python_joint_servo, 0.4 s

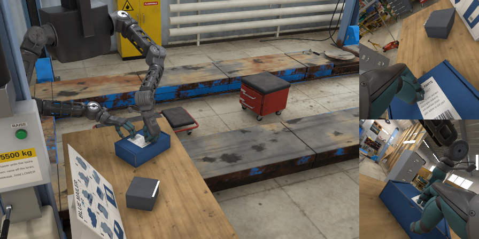R joints 32 41 -78 107 -26 -36 79, 482 -27 893, 41 25 -88, 76 45 48, 51, tips 15 14 125, 21 80 125, 4 80 125, -13 80 122. L joints 66 9 -85 59 55 -72 61, 598 8 910, -38 -3 -93, -92 -11 38, 0, tips 14 -38 125, 21 -46 124, 4 -49 124, -13 -51 122. Torso joints 468. Base. Camera 1798 -810 1879, -65 56 -51, 65 76 1
right.servo_j([0.555, 0.717, -1.368, 1.867, -0.461, -0.628, 1.385])
right.gripper.move(0.051)
right.move_thumb(0.015, 0.014, 0.125)
right.move_index(0.021, 0.080, 0.125)
right.move_middle(0.004, 0.080, 0.125)
right.move_ring(-0.013, 0.080, 0.122)
left.servo_j([1.149, 0.157, -1.490, 1.037, 0.968, -1.250, 1.071])
left.gripper.move(0.000)
left.move_thumb(0.014, -0.038, 0.125)
left.move_index(0.021, -0.046, 0.124)
left.move_middle(0.004, -0.049, 0.124)
left.move_ring(-0.013, -0.051, 0.122)
torso.move(0.468)
base.move(0.000, 0.000, 0.000)

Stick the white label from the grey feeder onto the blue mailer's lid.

right.servo_j([0.556, 0.717, -1.371, 1.866, -0.453, -0.629, 1.383])
right.gripper.move(0.049)
right.move_index(0.021, 0.079, 0.125)
right.move_middle(0.004, 0.076, 0.125)
right.move_ring(-0.013, 0.081, 0.122)
left.servo_j([1.159, 0.164, -1.483, 1.071, 0.966, -1.274, 1.088])
left.move_thumb(0.015, -0.044, 0.123)
left.move_index(0.022, -0.050, 0.124)
